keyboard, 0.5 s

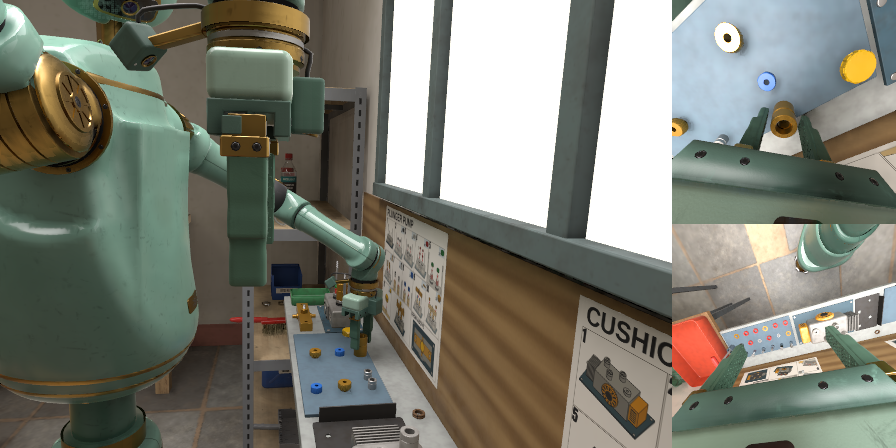R -55 65 309, 0 100 0, -10 0 99, 110. L 74 444 1013, -1 100 0, 58 0 81, 43. Base. Camera 480, 0 16 99, 100 -3 0

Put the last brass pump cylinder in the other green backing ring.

L> a1 r6 w1 x42
